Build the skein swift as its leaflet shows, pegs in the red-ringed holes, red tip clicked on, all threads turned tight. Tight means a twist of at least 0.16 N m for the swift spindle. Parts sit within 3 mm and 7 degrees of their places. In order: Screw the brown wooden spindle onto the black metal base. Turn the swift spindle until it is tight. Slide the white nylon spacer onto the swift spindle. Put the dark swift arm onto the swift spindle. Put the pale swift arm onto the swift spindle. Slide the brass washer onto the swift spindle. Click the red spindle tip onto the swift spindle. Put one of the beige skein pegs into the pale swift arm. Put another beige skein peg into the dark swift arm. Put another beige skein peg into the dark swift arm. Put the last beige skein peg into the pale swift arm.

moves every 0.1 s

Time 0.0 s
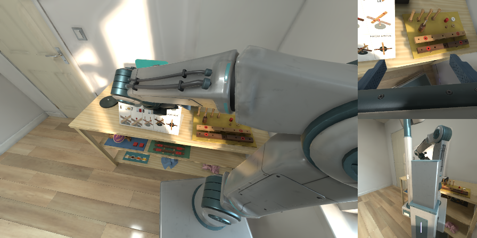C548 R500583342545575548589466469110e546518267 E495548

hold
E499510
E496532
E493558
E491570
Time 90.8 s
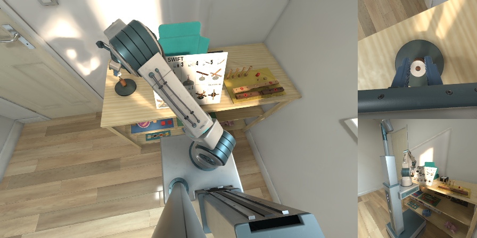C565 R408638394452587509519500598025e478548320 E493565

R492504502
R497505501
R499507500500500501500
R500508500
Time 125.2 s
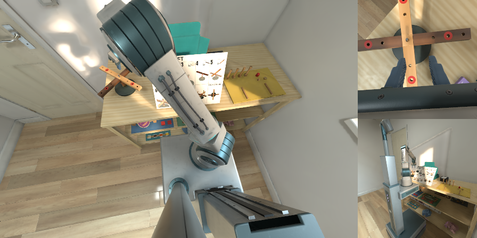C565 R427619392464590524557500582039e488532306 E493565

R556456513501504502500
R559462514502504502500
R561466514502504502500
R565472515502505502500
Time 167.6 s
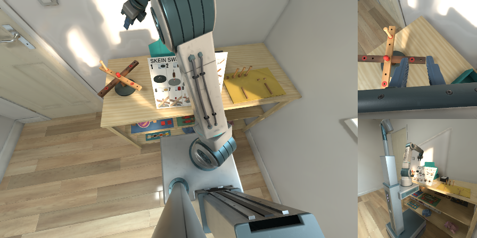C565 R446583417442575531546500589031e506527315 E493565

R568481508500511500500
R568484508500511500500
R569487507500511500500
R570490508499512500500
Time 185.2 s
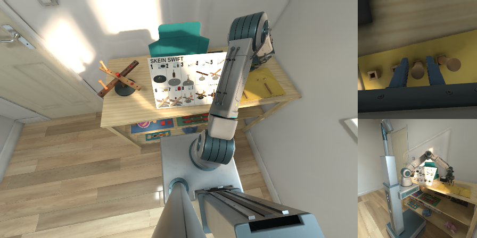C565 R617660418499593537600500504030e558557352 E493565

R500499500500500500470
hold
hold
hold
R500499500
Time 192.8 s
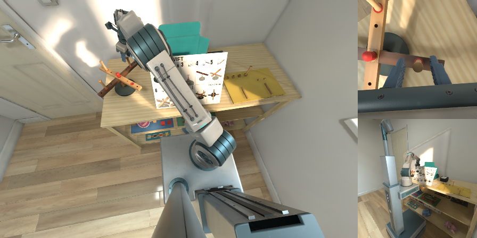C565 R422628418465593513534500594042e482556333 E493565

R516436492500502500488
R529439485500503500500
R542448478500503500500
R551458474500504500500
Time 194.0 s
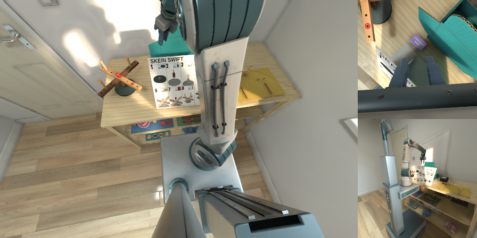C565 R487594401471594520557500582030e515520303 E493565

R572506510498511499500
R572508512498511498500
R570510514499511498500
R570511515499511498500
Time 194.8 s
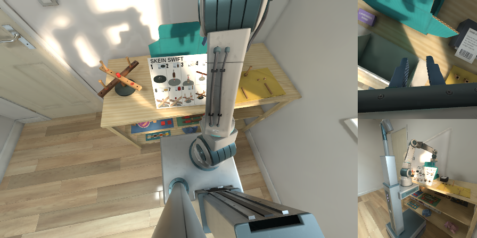C565 R544603411481595524579500562030e525523316 E493565

R569515514499511499500
R569517514499511499500e515519534
R568519513499510499500
R568520513499510499500
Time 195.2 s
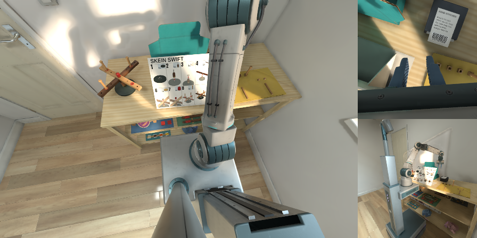C565 R572610416485596525587501550030e532530329 E493565

R568521511499510499500
R567524509499510499500
R566527507500510499500
R565531505500509499500
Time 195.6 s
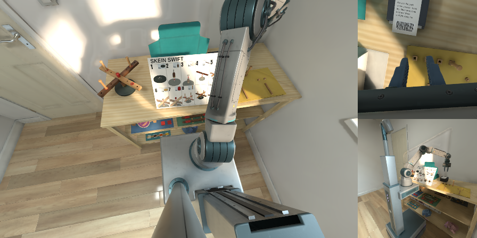C565 R599620419489596525593501537030e544540341 E493565

R563534504500508499500
R559537504499508499500
R552537503499507499500
R543537502500506499500
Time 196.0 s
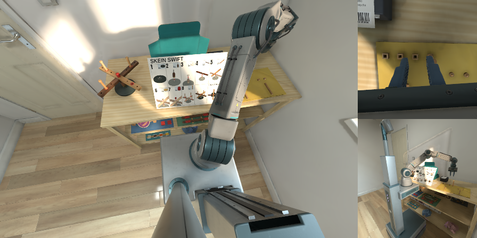C565 R621635420493597524596500528030e559554349 E493565

R531534501500504499500
R519530501500503500500
R509521501
R503510501
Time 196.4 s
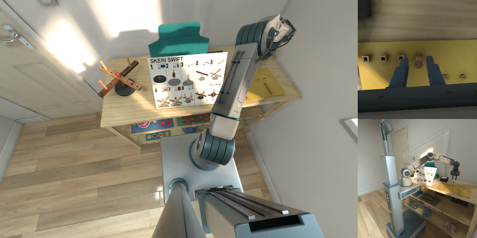C565 R628645420493597525597501524030e566563352 E493565

R500502500
hold
hold
R500511500
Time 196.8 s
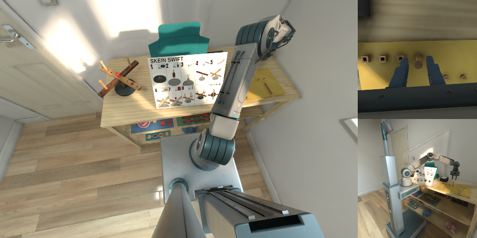C565 R628645420493597525597500524030e566563353 E493565

R501522500
R501531500e501514507
R500529500e500513507
R499524500
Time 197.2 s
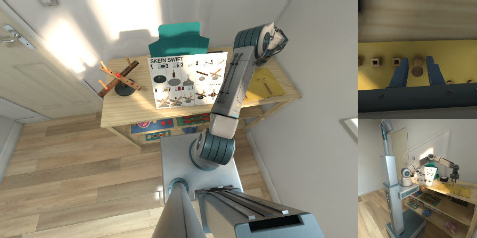C565 R628657420493597525597500524030e567568355 E493565

R500518500
R501510500
hold
hold
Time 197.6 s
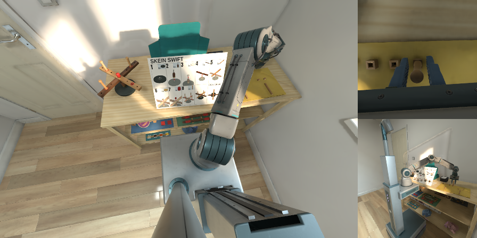C565 R629661420493597525597500524030e568570356 E493565

R500500500500500500470
R500500500
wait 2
R500498500
R500491500
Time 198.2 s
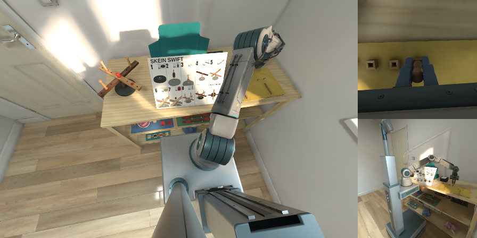C565 R629661420493597525597500524016e568570356 E493565

R500481500
R499473500
R499471500
R500476500
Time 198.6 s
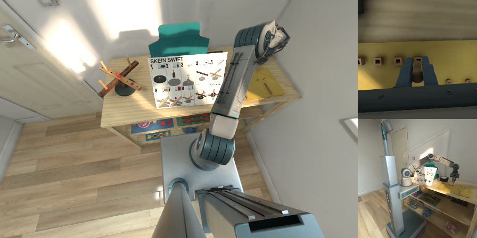C565 R628652421493597525597500524016e566566354 E493565

R501482499
R500490499500500500500
hold
hold
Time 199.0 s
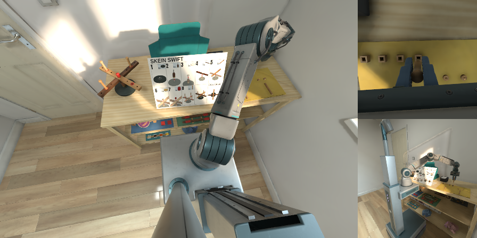C565 R628646420494597525597500524016e566563353 E493565

hold
R494486499500499500500
R486471498500498500500
R471457496500495500500
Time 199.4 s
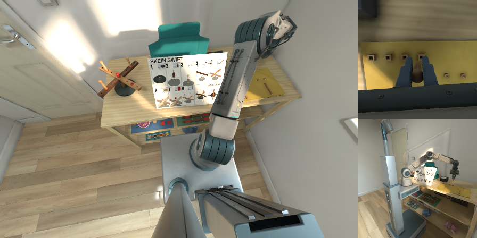C565 R626641420493597525597500525016e564560352 E493565

R458456494500493500500
R447458493500492500500
R442462492500491500500
R440466491499490500500e461469478
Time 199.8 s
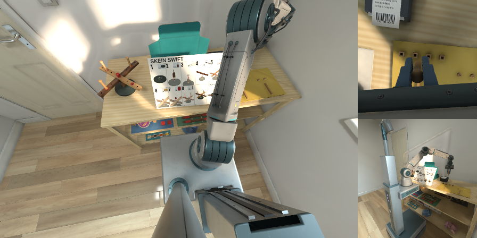C565 R604623418491596525593499537016e550545344 E493565

R439469491499490501500
R437472491499490501500
R436474491500489500500
R435478492500489500500
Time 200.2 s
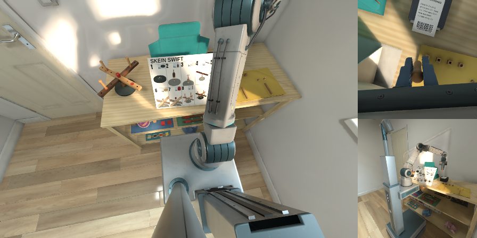C565 R579612414488597523587499550016e536534334 E493565

R433480492500488500500
R433482492499488501500
R433483491499487501500
R433486491499487500500
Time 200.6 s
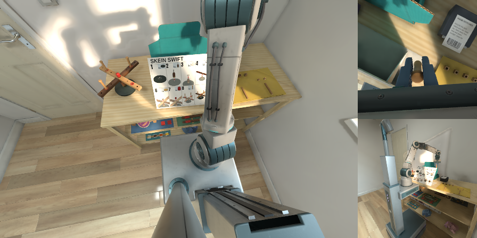C565 R556605412484597520578500562016e528527323 E493565

R433487491500487500500
R432488492500487500500
R432489492500487501500
R432491492500487500500
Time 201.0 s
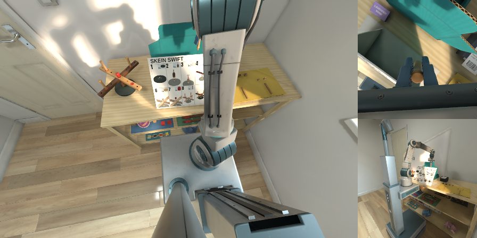C565 R525600409480597517564500577016e522523314 E493565

R432492491500487500500
R432493491500486500500
R432494491499486501500
R432495491500486501500e480504498
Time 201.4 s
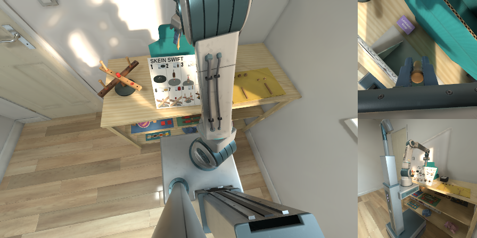C565 R501598406478597513551500586016e516523311 E493565

R432497490500487500500
R431499489500486500500
R432501488500486500500
R433505486500486501500
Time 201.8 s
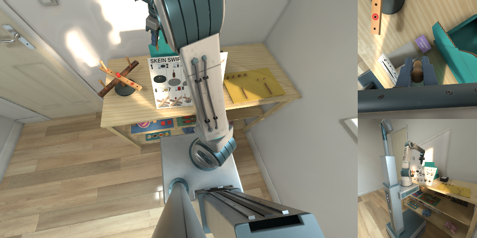C565 R470597401476597508531500595016e507525311 E493565

R434509483500486501500
R436516481500487500500
R440523478500487500500
R448534474500488500500
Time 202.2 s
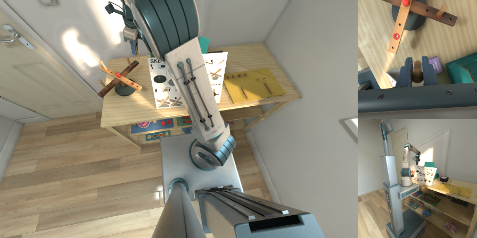C565 R445605393475597503513500599016e498530313 E493565

R459542472500490501500
R469546473500492501500
R475544475500493501500
R482539480500495500500
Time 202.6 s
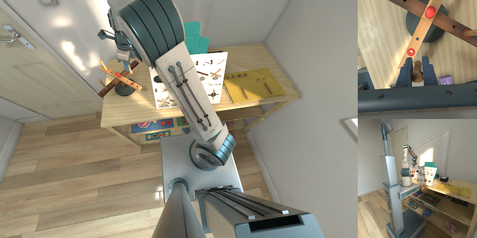C565 R433623383474597500502500600016e491533312 E493565

R487533486500496500500
R492527491
R494523494
R497514497
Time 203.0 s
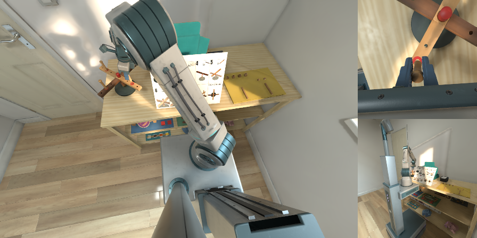C565 R429633379474597499499500600016e488536313 E493565

R499505499500499500500
hold
hold
hold
R501503500
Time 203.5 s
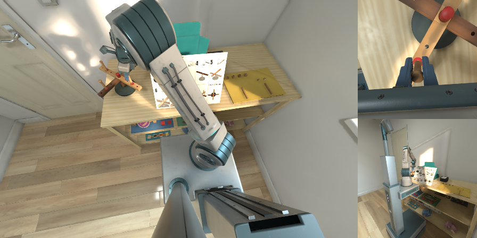C565 R429634379474597499498500600016e487536313 E493565

R501506500
R501508500
R500507500
R500508500
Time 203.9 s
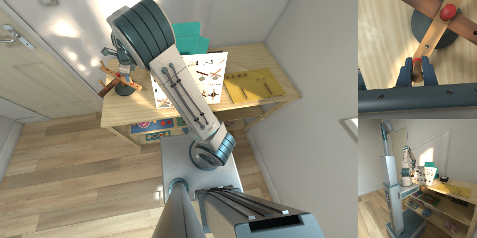C565 R429636379474597499498500600016e487537314 E493565

R500509500
R501507500
hold
hold
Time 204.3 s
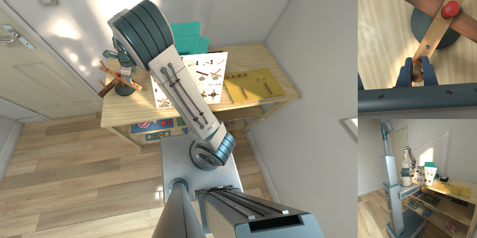C565 R429639379474597499498500600016e486538315 E493565

hold
hold
R500500500500500500527
hold
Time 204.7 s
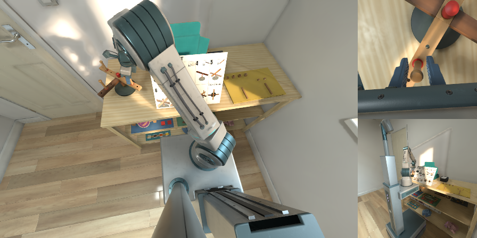C565 R429639379474597499498500600042e486538315 E493565

hold
hold
R500492500
R500480500
R502465500
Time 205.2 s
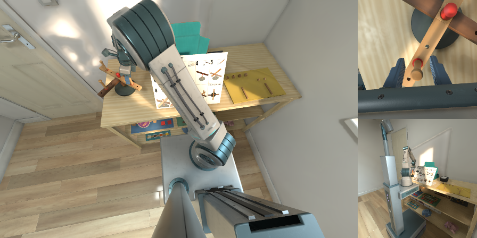C565 R429636379474597499498500600043e487537314 E493565

R505456501
R513453503
R524457506
R533464509
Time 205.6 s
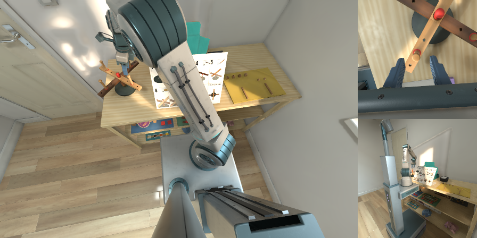C565 R434618380474597499498500600043e493531310 E493565

R536472510
R533479509500500500518
R526485507
R516490504
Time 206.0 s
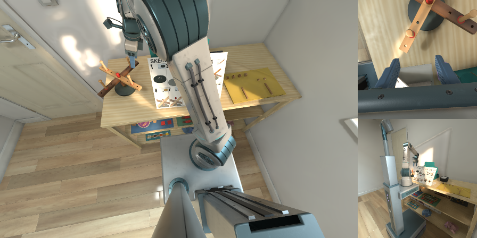C565 R447609384474596500498500600061e501526308 E493565

R507496503
hold
hold
hold
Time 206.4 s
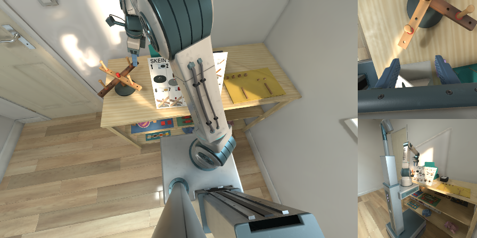C565 R449608384474597500498500600061e502526308 E493565

hold
hold
hold
hold
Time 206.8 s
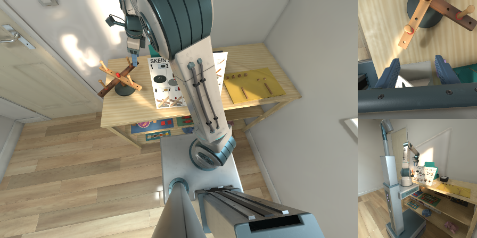C565 R449608384474597499498500600061e502526308 E493565

hold
hold
hold
hold
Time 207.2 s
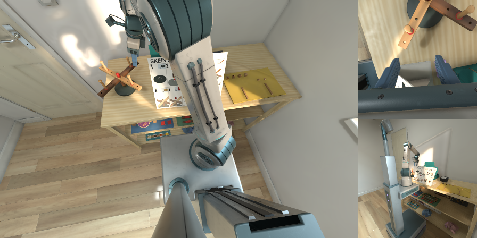C565 R449608384474597499498500600061e502526308 E493565

done
